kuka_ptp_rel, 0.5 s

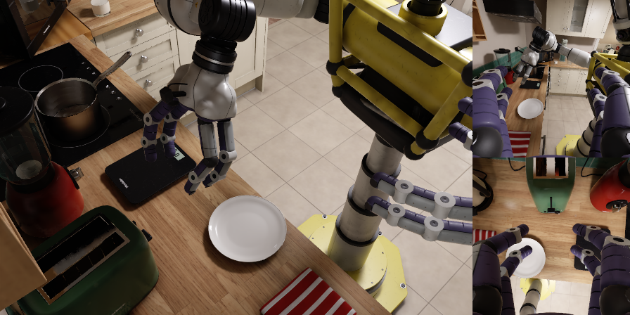R joints 102 25 -77 108 81 -93 157, 696 -42 226, 45 13 -89, 27 -96 0, 103, tips 30 -65 235, 29 64 235, -29 64 235, -29 -64 235. L joints 33 39 28 132 -54 84 -93, 404 315 430, 16 -98 -7, -98 -17 6, 202, tips 29 117 235, 29 -117 234, -29 -117 234, -29 117 234. Torso joints 588. Camera 915 554 949, -35 -57 -75, -85 52 0

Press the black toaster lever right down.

R: PTP_REL {A1 0.29, A2 0.14, A3 0.40, A4 0.53, A5 0.45, A6 -0.46, A7 0.39}
R: GRIP(149.8)
R: SET_thumb({thumb_x 0.0, thumb_y -10.1, thumb_z -0.1})
R: SET_index({index_x 0.0, index_y 9.5, index_z 0.0})
R: SET_middle({middle_x 0.0, middle_y 9.6, middle_z 0.0})
R: SET_ring({ring_x 0.0, ring_y -10.5, ring_z 0.0})
